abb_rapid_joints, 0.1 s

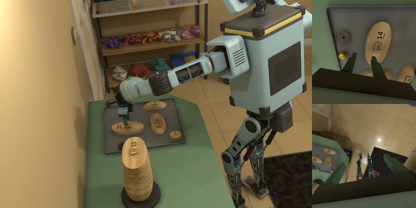R joints 124 15 -78 64 -78 114 -126, 513 -102 551, 0 0 -100, 0 -100 0, 110. L joints 82 81 -99 74 95 -61 39, 360 640 112, 0 0 -100, 72 -69 0, 42. Torso joints 497. Base. Camera -1004 1352 1395, 66 -44 -61, -60 -79 -8
T_ROB_R: MoveAbsJ [123.9,14.9,-77.7,64.0,-78.1,114.4,-126.2], vmax, fine, tool0;
T_ROB_R: g_MoveTo 110.0;
T_ROB_L: MoveAbsJ [81.7,80.8,-98.8,74.4,95.1,-61.2,38.8], vmax, fine, tool0;
T_ROB_L: g_MoveTo 42.3;
Set_torso [497.5];
Set_base [0.0,0.0,0.0];

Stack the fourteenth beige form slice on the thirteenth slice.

T_ROB_R: MoveAbsJ [124.2,15.0,-77.6,64.1,-78.0,114.5,-126.1], vmax, fine, tool0;
T_ROB_L: MoveAbsJ [82.3,72.5,-103.9,66.9,98.3,-56.8,43.3], vmax, fine, tool0;
Set_torso [496.4];
